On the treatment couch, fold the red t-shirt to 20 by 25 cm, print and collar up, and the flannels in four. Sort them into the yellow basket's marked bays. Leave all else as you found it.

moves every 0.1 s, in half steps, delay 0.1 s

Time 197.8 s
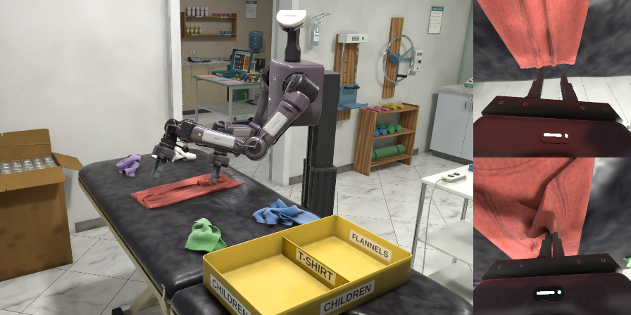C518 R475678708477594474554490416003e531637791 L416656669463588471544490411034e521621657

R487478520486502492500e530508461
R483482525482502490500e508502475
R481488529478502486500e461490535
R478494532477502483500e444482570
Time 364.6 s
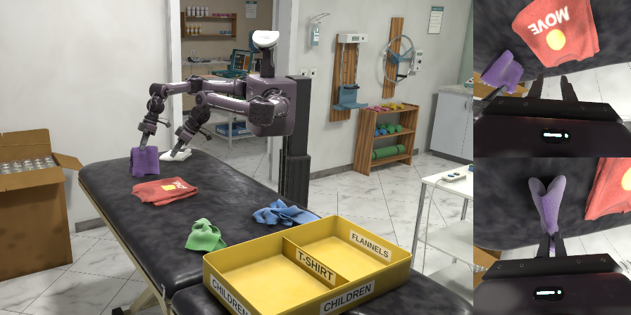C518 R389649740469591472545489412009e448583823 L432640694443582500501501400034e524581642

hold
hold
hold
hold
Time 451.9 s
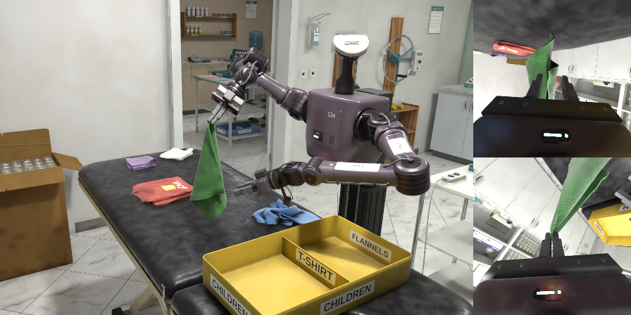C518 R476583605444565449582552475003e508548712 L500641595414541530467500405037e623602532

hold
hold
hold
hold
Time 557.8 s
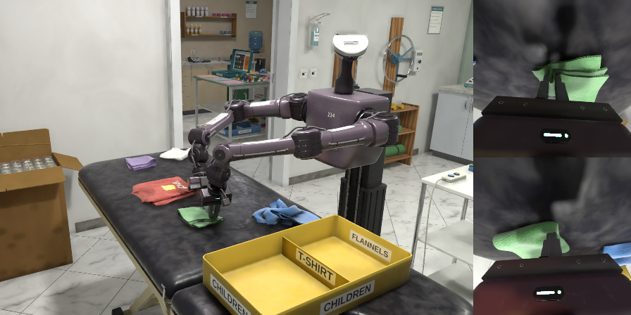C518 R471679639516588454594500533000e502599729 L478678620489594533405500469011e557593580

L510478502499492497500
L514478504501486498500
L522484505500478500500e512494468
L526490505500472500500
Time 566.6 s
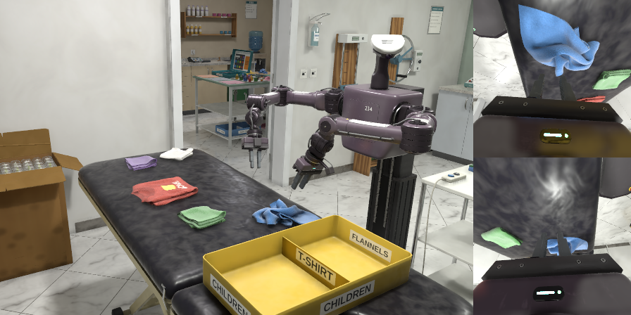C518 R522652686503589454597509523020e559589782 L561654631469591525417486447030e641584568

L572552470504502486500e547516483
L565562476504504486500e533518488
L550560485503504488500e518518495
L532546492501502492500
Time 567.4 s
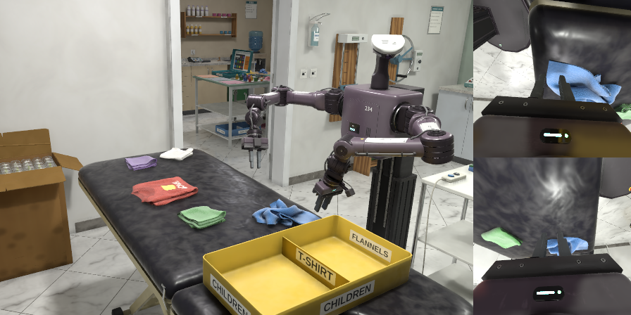C518 R522652686503589454597509523020e559589782 L581671623483594530414500449027e654590563

hold
L503518503500510500500
L503538508500516500500
L503548508500512500500
L504544502499506502500
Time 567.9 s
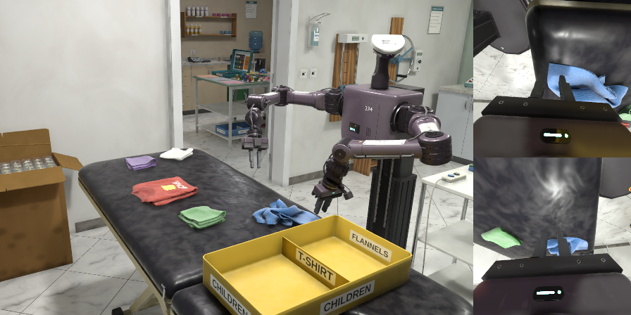C518 R522652686503589454597509523020e559590782 L581675624485594531411500455027e652592564

L504526502
hold
hold
hold
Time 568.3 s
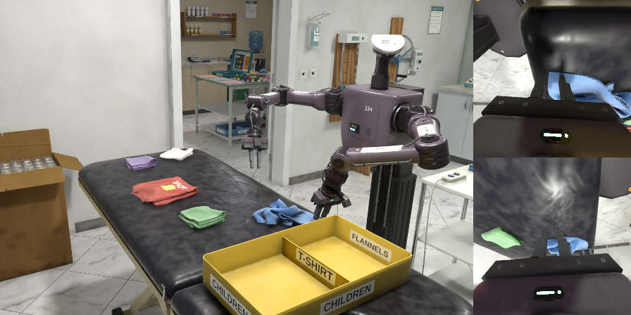C518 R522652686503589454597509523020e559589782 L581682624485594531410500457027e652595564

L501500498
hold
L503502499
hold
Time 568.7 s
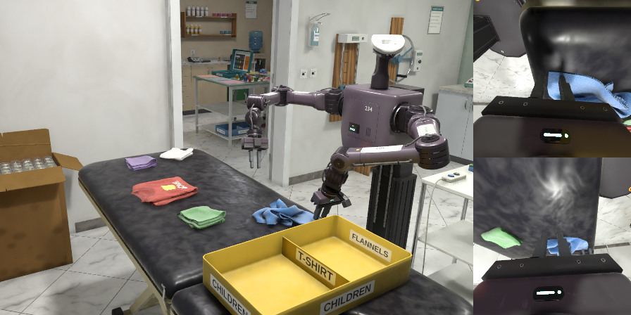C518 R522652686503589454597509523020e559589782 L581682624485594531410499457027e652595564

L502502501
L502504501
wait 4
L503504499499500502500
L504504500496500509500
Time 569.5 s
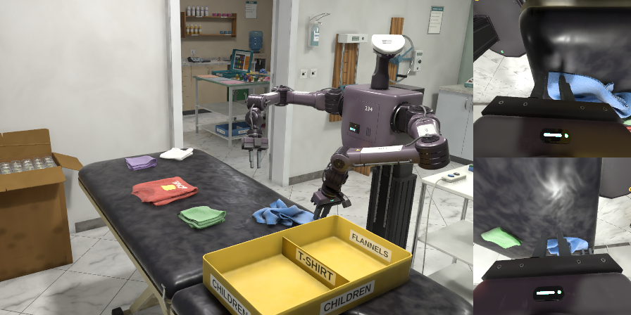C518 R522652686503589454597509523020e559590782 L581682624484594531410499457027e652595564

L504504500495500511495
hold
L502502501499500502500
L502504501
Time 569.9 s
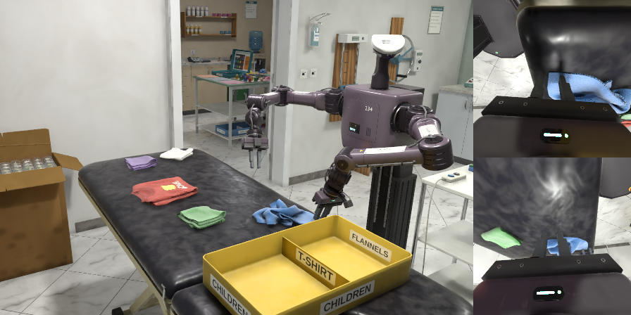C518 R522652686503589454597509523020e559590782 L581682624479594528410493457027e654595564

hold
L506504501
hold
L506504501501500498497
L504504500501500498505
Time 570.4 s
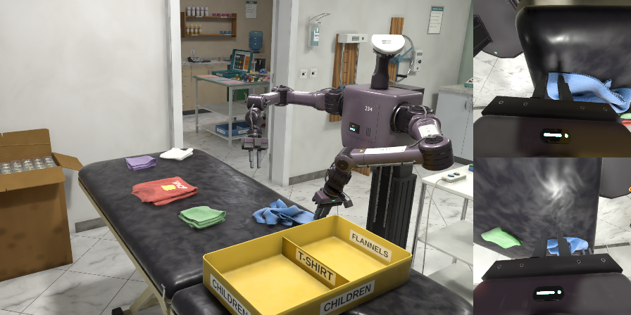C518 R522652686503589454597509523020e559590782 L581682624478593528410492457022e654595564

L503504499
L501506498499500497505
L499506497
L497504497500500500490
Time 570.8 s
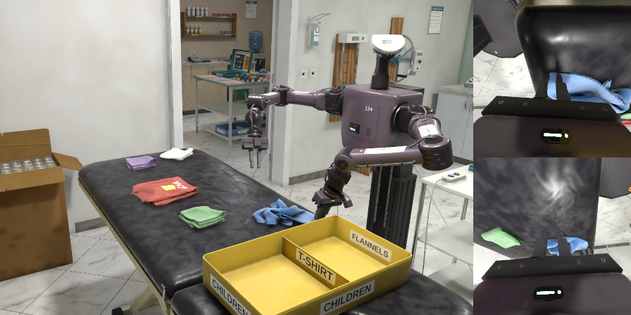C518 R522652686503589454597509523020e559589782 L581682624479594528410493457015e654595564

L497504497500500500492
L497506497
L493506495
L495504496
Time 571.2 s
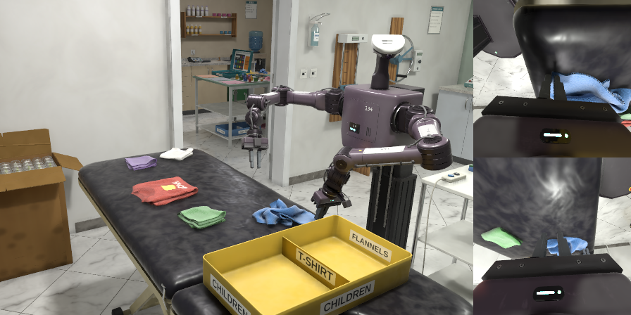C518 R522652686503589454597509523020e559590782 L580682623479594528410493457006e653595564

L500504496
hold
hold
hold
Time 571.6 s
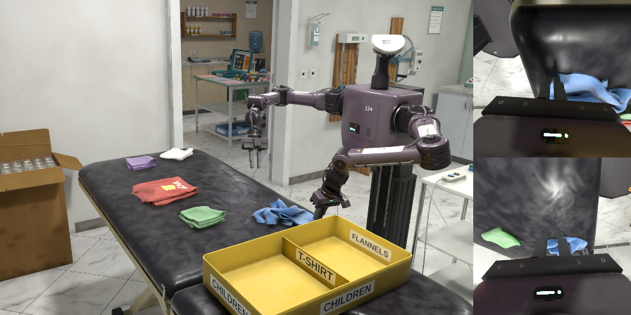C518 R522652686503589454597509523020e559590782 L579682623479594528410493457007e653595564

L501490498
L497474497
L494466498
L494464499500500500495
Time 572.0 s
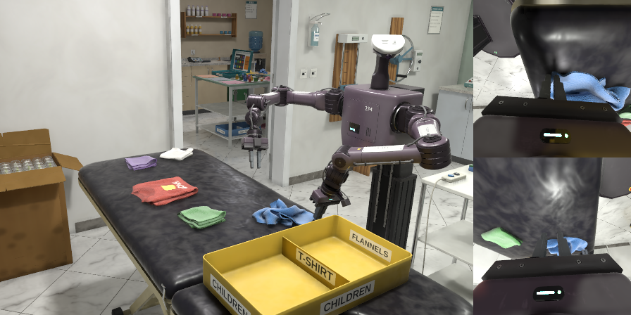C518 R522652686503589454597509523020e559590782 L578679622479594528410493457005e653594564

L491464501
L488468502
L493480501
hold
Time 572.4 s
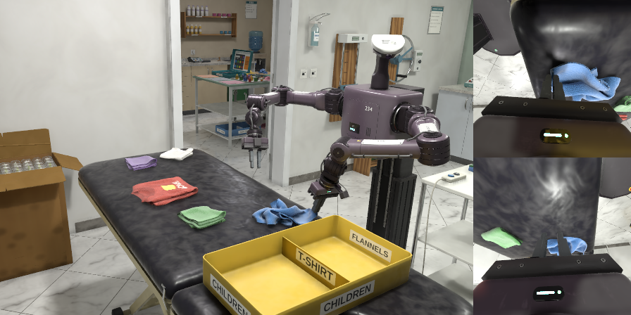C518 R522652686503589454597509523020e559589782 L576672622479594528410493457002e651592564

L502498501
hold
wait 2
R499498497497498501500 L492480499498500504500
R496496494494496499503 L481456498498500506500
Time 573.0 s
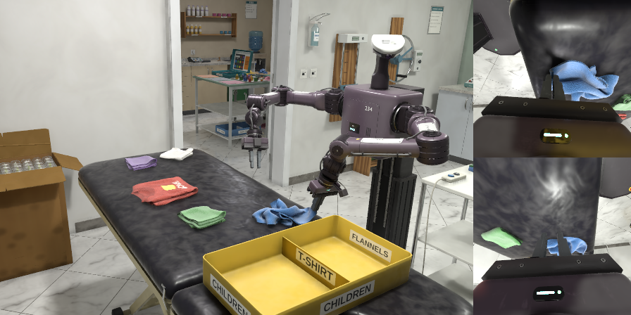C518 R522652686503589454597509523020e559589782 L575671622479594528410493457002e651591564

R495494491492494499500 L470432498495498507500
R494492489490492498505 L463418495494498508500e481462505
R490492487488490497500 L459412493493498510500e482456505
R491492485486490496507 L460410492495496511500
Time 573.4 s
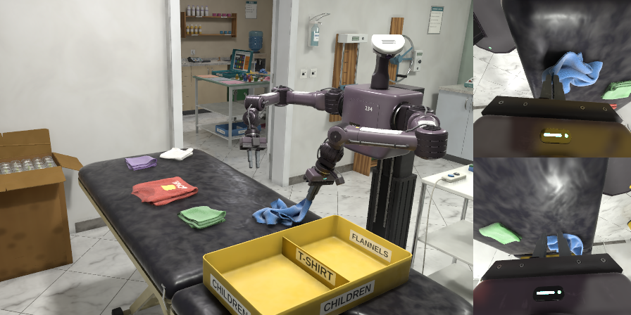C518 R520651684506586449596510527020e559589782 L569658622474593525411487456002e649586565

R492490483485492496500 L464410487494496513500
R493488482485494496500 L465408485494494515500
R495490481486494492500 L467410486494494515500
R493488480486492492504 L468408484494494515500e496454509
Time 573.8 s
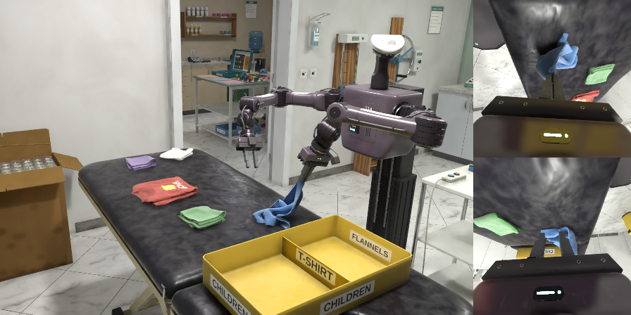C518 R518650681512579440594510532027e558591781 L560638619465591520414477454002e647577566

R492488479486494492500 L466408483495492517500e499448513
R492488479484494491500 L466408483495492517500e503444514
R492488477483494488500 L468410484493492517500e500450515
R491488476483494488503 L468406484493492517500e497456516
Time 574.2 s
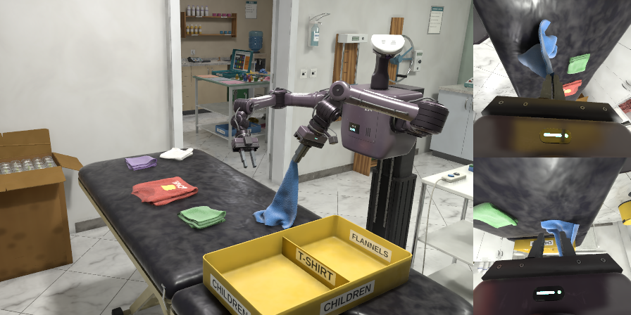C518 R516647676521571433593507536031e555592777 L552618616454587514420465451002e647566568

R491490476483494488500 L469408482496494515500e502450520
R490490478483494488500 L470408483496494515500e502452520
R492490479485496489500 L475414483496494514500e497464518
R493490480487496490500 L478424484495496511500
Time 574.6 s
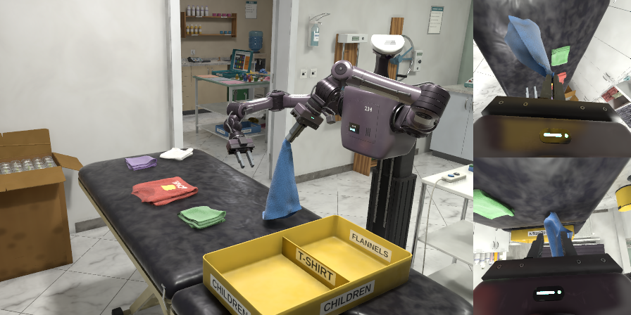C518 R513645671531559426592503540034e552594772 L544597612443582507427454449002e648555572

R494492484489496491500 L482440486496498509500
R497494488492498494503 L487454490499498508500
L495476496
R503496497498500499500
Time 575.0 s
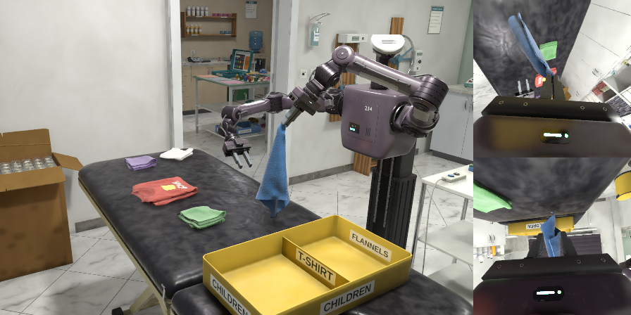C518 R511644668536551422591500542034e550595767 L539584609438578504432448448002e647551575

L504498500
hold
hold
hold
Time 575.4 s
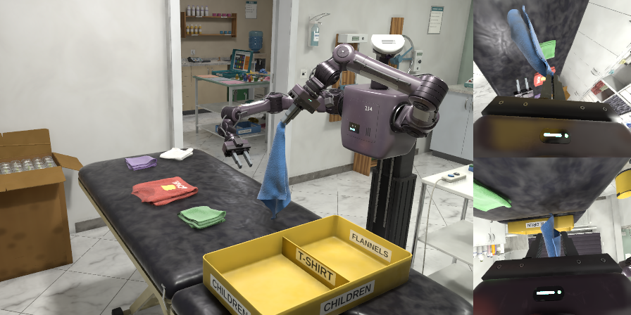C518 R511644667537550421591500542037e550595767 L539583609437578504432448448002e647550575

hold
hold
L505498498
R504500500
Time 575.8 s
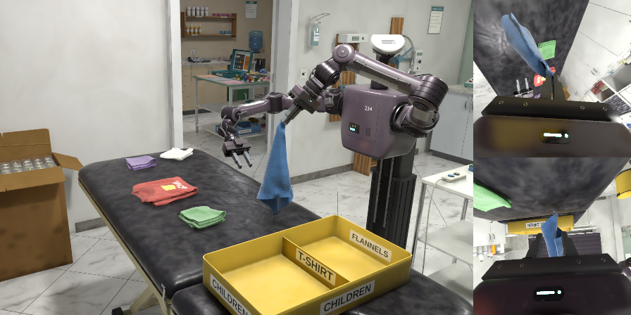C518 R511644667537550421591500542037e550595767 L539583609437578504432448448002e647551575

L504498500
R504498500
hold
hold
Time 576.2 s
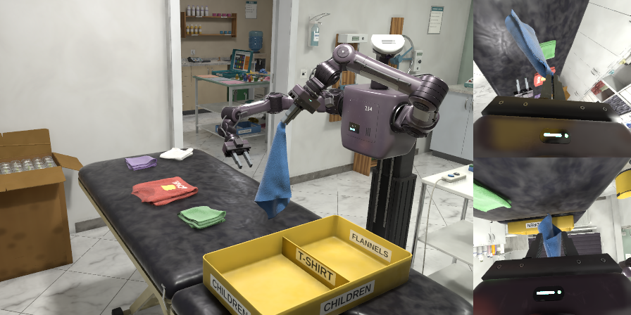C518 R511644667536550421591500542037e550596767 L539583609437578504432448448002e647551575

hold
hold
hold
hold
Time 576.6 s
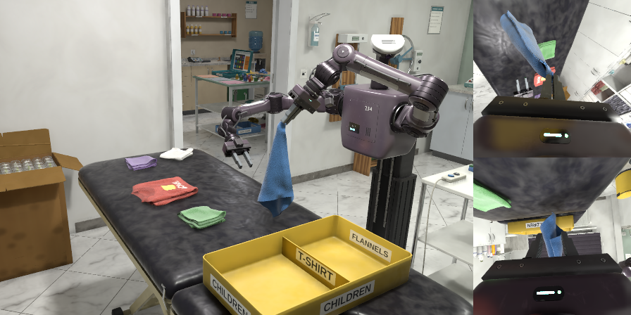C518 R511644667536550421591500542037e550596767 L539583609437578504432448448002e647551575

hold
hold
hold
hold
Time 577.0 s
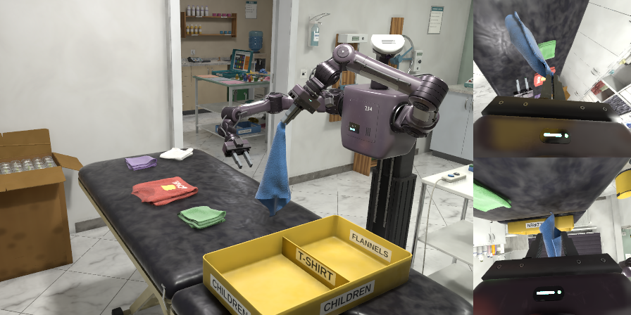C518 R511644667536550421591500542037e550596767 L539583609437578504432448448002e647551575

hold
hold
hold
hold
